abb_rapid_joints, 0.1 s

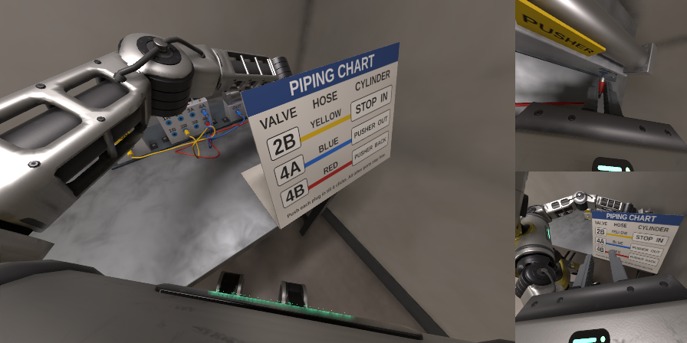R joints 31 69 41 107 -41 109 -14, 255 -335 402, 30 83 -47, 94 -34 0, 28. L joints 90 -3 -119 41 -106 43 112, 711 20 53, 68 -1 -73, 55 -64 53, 11. Torso joints 391. Base. Head 8 53. Camera 113 10 405, 59 8 -80, 14 -99 0
T_ROB_R: MoveAbsJ [31.1,69.3,40.8,107.3,-41.5,108.7,-14.0], vmax, fine, tool0;
T_ROB_R: g_MoveTo 28.1;
T_ROB_L: MoveAbsJ [90.4,-3.4,-118.8,40.6,-106.3,43.1,112.2], vmax, fine, tool0;
T_ROB_L: g_MoveTo 11.2;
Set_torso [390.8];
Set_base [0.0,0.0,0.0];
Set_head [8.1,53.3];

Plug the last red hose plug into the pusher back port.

T_ROB_R: MoveAbsJ [31.1,69.4,40.6,107.3,-41.5,108.6,-14.1], vmax, fine, tool0;
T_ROB_L: MoveAbsJ [89.1,-4.1,-118.0,36.9,-104.9,42.5,108.7], vmax, fine, tool0;
T_ROB_L: g_MoveTo 0.0;
